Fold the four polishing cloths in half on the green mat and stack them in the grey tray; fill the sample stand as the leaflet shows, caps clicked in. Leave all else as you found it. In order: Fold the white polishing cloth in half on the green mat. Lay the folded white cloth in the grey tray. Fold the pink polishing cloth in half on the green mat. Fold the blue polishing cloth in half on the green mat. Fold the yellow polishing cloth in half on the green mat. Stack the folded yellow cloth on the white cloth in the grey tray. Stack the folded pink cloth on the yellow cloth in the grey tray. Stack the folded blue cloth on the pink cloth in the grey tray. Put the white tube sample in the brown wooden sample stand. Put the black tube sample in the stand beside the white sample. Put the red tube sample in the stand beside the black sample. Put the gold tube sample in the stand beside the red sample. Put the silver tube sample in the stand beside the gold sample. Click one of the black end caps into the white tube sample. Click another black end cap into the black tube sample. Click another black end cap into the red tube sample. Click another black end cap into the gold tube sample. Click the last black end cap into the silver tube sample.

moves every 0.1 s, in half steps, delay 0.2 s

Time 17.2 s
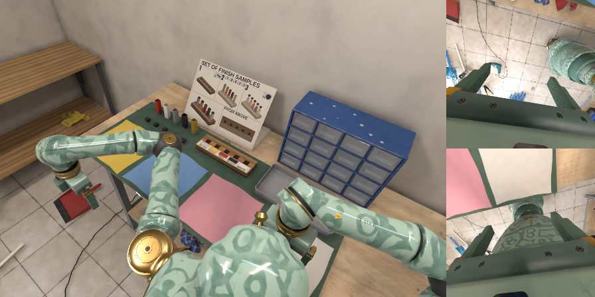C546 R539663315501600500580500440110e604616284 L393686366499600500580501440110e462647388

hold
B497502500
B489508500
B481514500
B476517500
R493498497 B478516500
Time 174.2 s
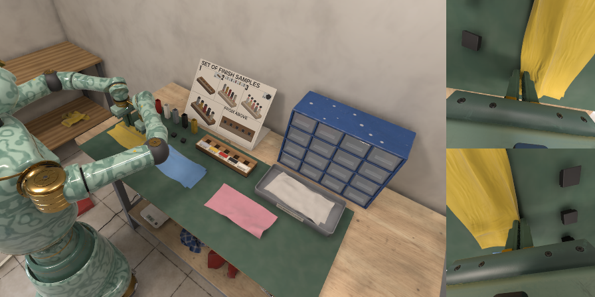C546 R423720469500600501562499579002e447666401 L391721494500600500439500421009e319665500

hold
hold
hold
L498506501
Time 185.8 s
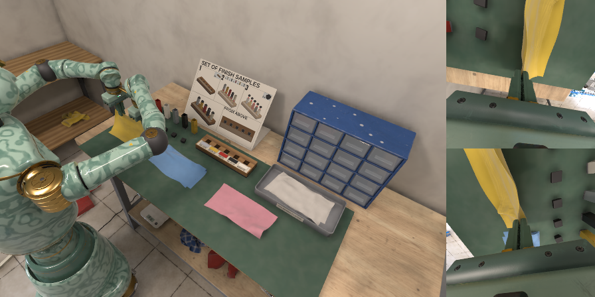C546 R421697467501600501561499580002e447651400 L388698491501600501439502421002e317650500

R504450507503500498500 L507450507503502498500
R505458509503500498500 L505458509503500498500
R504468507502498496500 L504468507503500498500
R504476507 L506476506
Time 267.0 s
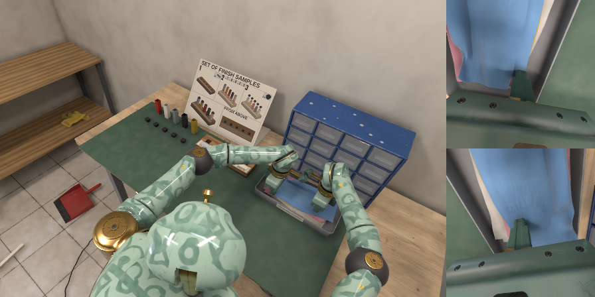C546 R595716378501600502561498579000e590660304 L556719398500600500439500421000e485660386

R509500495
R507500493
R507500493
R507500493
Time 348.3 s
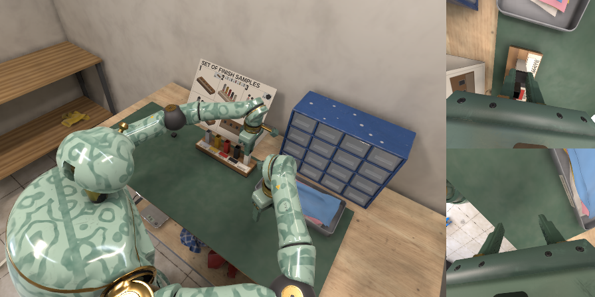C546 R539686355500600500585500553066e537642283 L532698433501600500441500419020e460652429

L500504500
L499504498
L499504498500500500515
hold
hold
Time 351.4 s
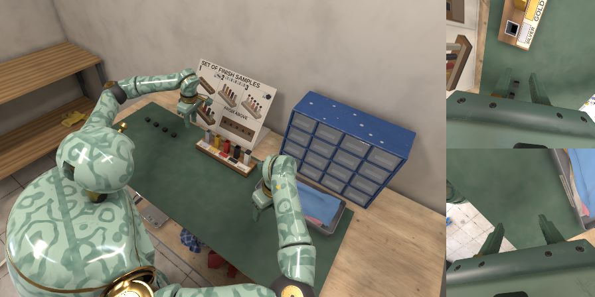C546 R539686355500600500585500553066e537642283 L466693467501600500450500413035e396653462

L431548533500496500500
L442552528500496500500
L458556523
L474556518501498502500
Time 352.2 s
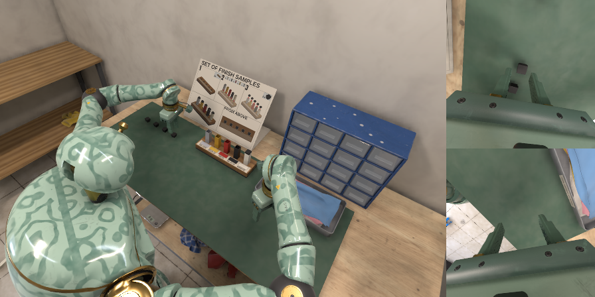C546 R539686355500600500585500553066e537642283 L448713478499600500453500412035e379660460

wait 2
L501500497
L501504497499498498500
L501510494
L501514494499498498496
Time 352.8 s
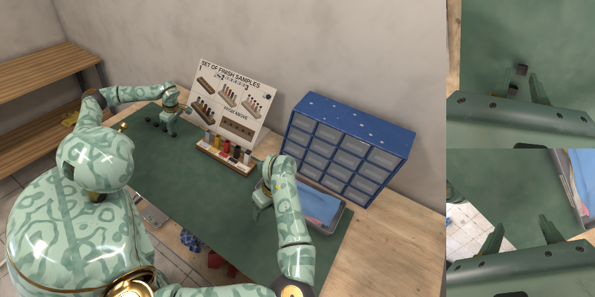C546 R539686355500600500585500553066e537642283 L448714477499600500453500412035e378661460

L500518496
L499518498
L499512498
L500508500
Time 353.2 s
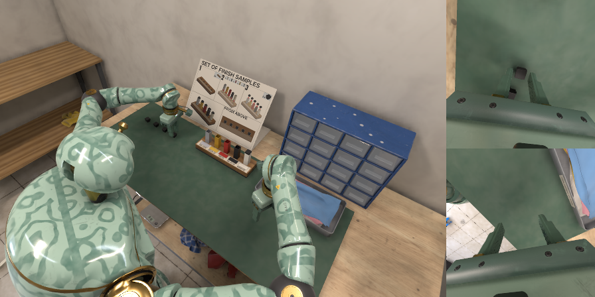C546 R539686355500600500585500553066e537642283 L448717476500600499454500411031e378662460

hold
hold
hold
L499500498502500499491
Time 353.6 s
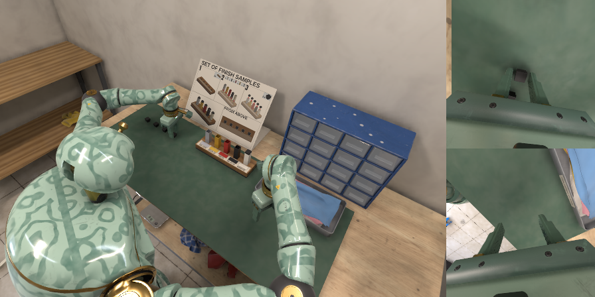C546 R539686355500600500585500553066e537642283 L448719477500600499454500411031e378662460

hold
L500498500500500500500
L500498500
hold
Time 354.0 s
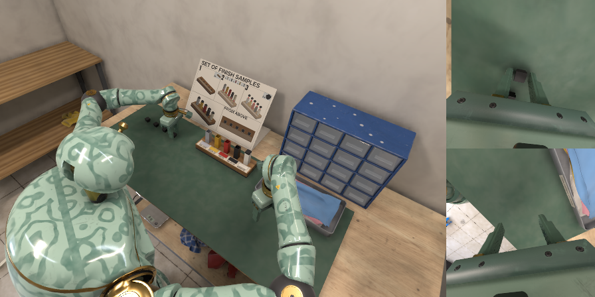C546 R539686355500600500585500553066e537642283 L448719476501600500454500411031e378662460

hold
hold
hold
L500498500500500500489
hold
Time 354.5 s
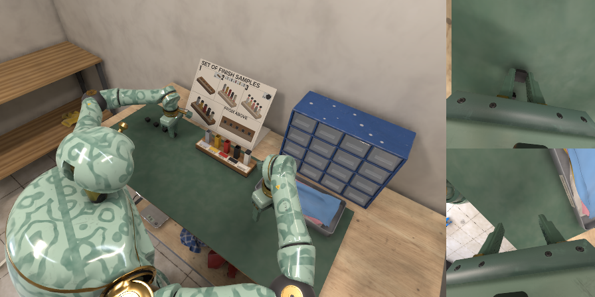C546 R539686355500600500585500553066e537642283 L448719476501600500454500411022e378662460

hold
L499500498
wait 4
L497486499
L499472498
L502454499
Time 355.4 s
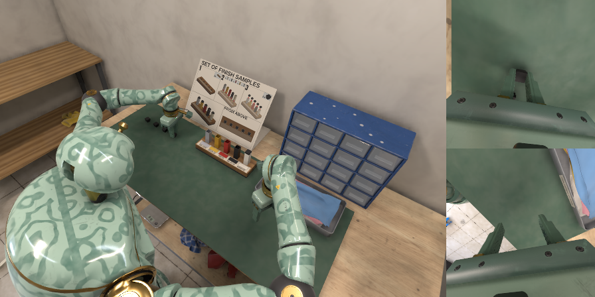C546 R539686355500600500585500553066e537642283 L448719476500600500454500411020e378662460

L507442496500502500500
L522432486500506500500
L539430479501506502500
L554436469501506502500
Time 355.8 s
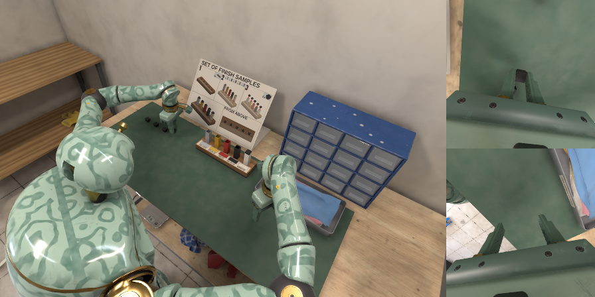C546 R539686355500600500585500553066e537642283 L449709476501600500454500411020e380659461

L563442466500506500500
L568452465500508500500
L569462467500508500500
L571472471500506500500
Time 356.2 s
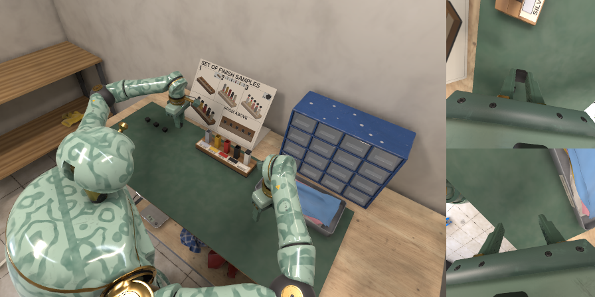C546 R539686355500600500585500553066e537642283 L461696470500600500449500414020e393655462

L573476474500504500500
L577480476500504500500
L580482477501504497500
L581486476501506497500
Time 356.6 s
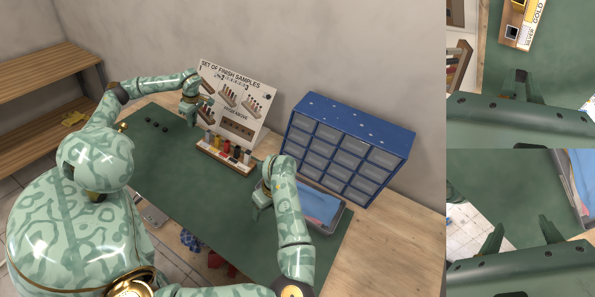C546 R539686355500600500585500553066e537642283 L478690464499600500446499416020e409651461

L579490473
L578494466500504500500
L574498460
L575500454
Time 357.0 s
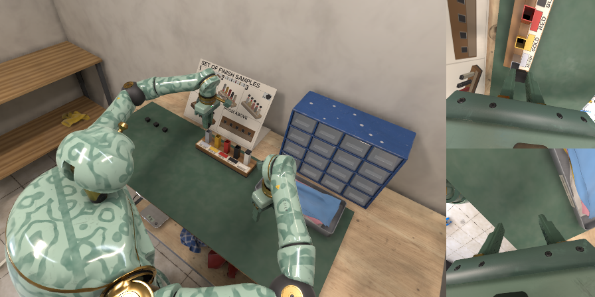C546 R539686355500600500585500553066e537642283 L493688459500600500443500418020e425649456

L577502450502502499500
L578506447
L572510449
L558512457499502498500
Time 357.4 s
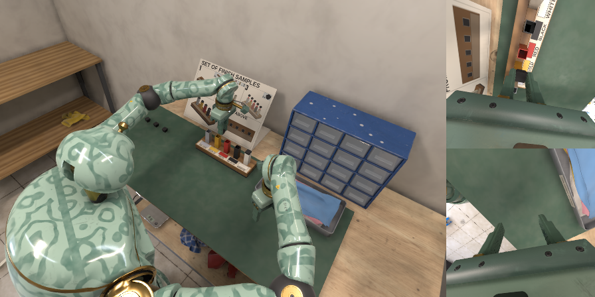C546 R539686355500600500585500553066e537642283 L509688449499600500442500419020e441648447

L544512468
L525518480
L513520490
L504514495
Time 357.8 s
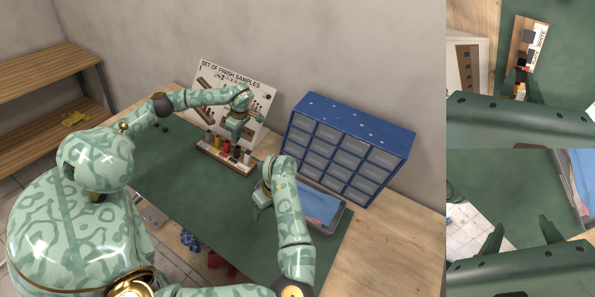C546 R539686355500600500585500553066e537642283 L521691441500600500441500419020e450649440

hold
hold
hold
hold
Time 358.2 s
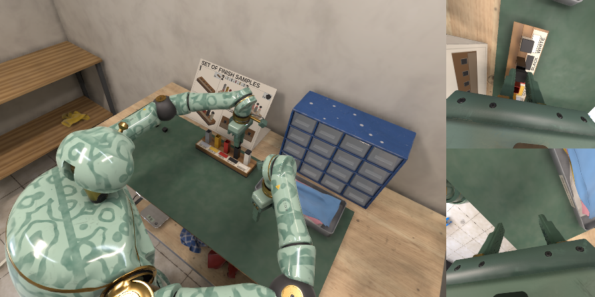C546 R539686355500600500585500553066e537642283 L522693440500600500441500419020e451651440

L498500501
L498502501
L498506501
L500508500
L500508500
hold
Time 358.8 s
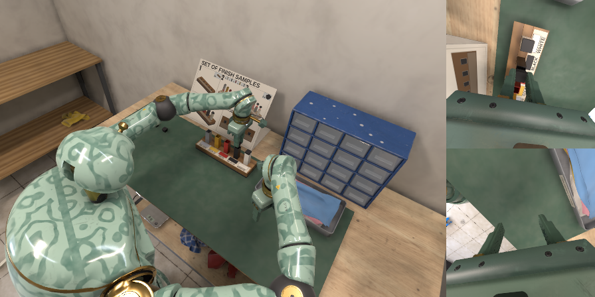C546 R539686355500600500585500553066e537642283 L522694441500600500441500419020e451651440

L497504499
hold
L500504500
L500502500
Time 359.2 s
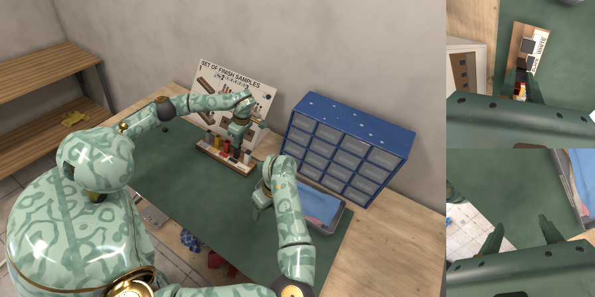C546 R539686355500600500585500553066e537642283 L521696441500600500441500419020e450652440

L499504498
L499504498
L500504500
L500504500
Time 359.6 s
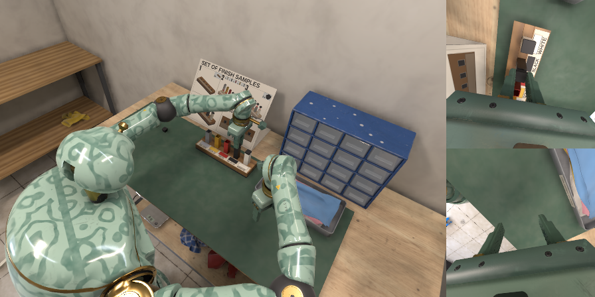C546 R539686355500600500585500553066e537642283 L522697441500600500441500419020e450653440

hold
L497504499
L497504499
L499504498
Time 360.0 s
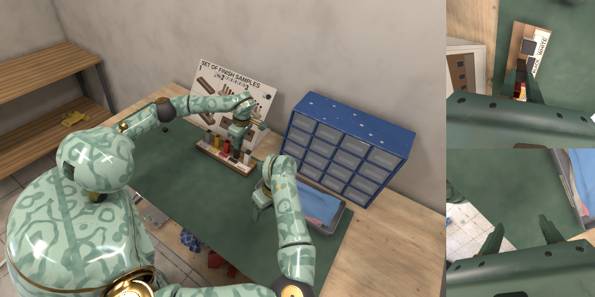C546 R539686355500600500585500553066e537642283 L522698441500600500441500419020e450653440

L500498500
hold
hold
hold
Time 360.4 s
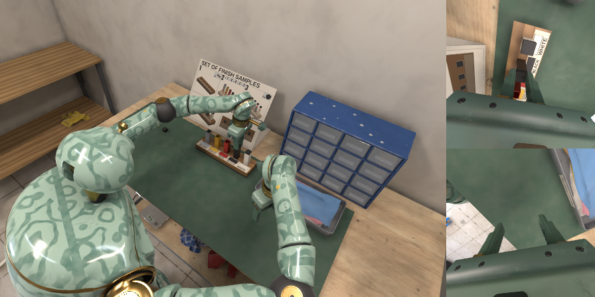C546 R539686355500600500585500553066e537642283 L522698441500600500441500419020e450653440

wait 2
L497502499
L497508499
L497512499
L500518500
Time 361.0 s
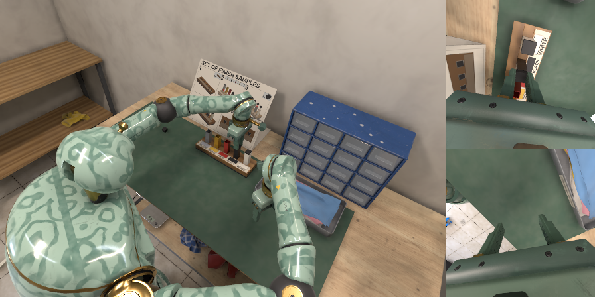C546 R539686355500600500585500553066e537642283 L522698441500600500441500419020e450653441

L500524500
L498530501
L499532503
L499532503
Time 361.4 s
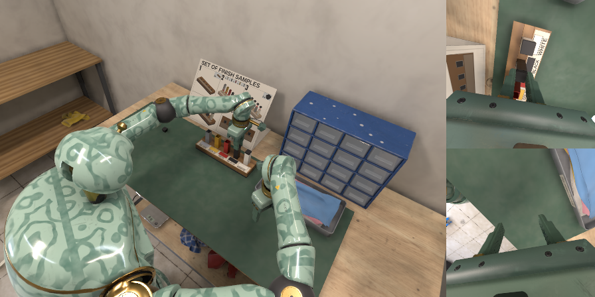C546 R538686354500600500585500553066e537642283 L522698440501600500441501419020e450654441

L499534503
L499536503
hold
hold
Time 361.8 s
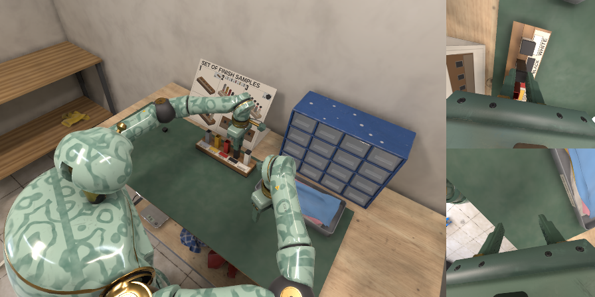C546 R538686354500600500585500553066e537642283 L522698440501600500441501419020e450654441

L499536503
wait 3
L502510503
L499514503
L499510503
L497502502
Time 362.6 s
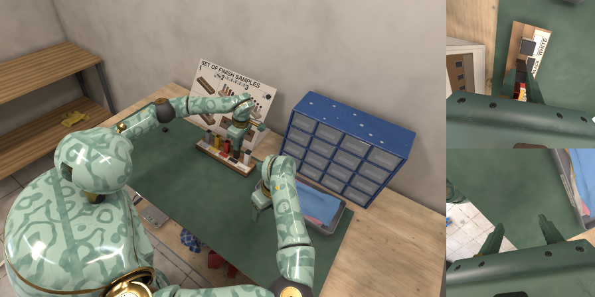C546 R539686354500600500585500553066e537642283 L522698441500600500441500419020e451654440

L498498501
L498492501
hold
L499494498
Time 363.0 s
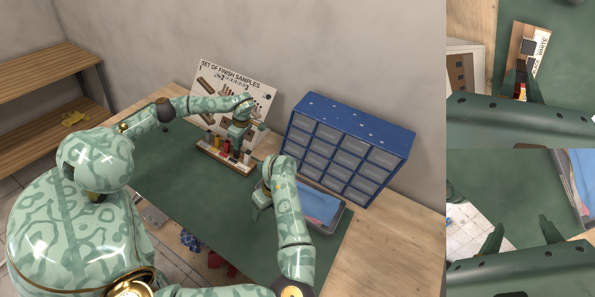C546 R539686355500600500585500553066e537642283 L522698441500600500441500419020e450653441

hold
hold
L500502500
L497504499
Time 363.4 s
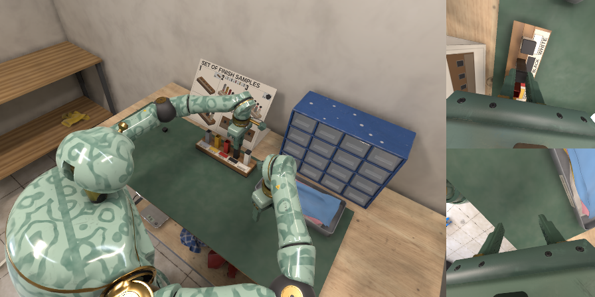C546 R539686355500600500585500553066e537642283 L522697441500600500441500419020e450653440

L497504499
L500504500500500500515
hold
hold
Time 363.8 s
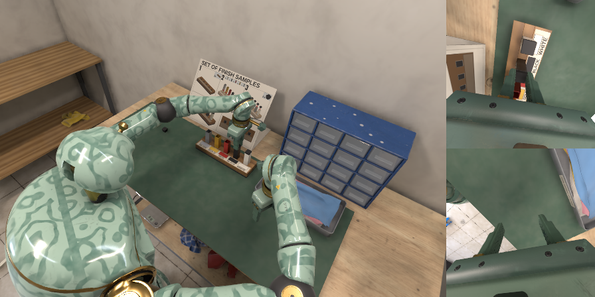C546 R539686355500600500585500553066e537642283 L522698441500600500441500419021e450653441

L497500499
hold
hold
hold
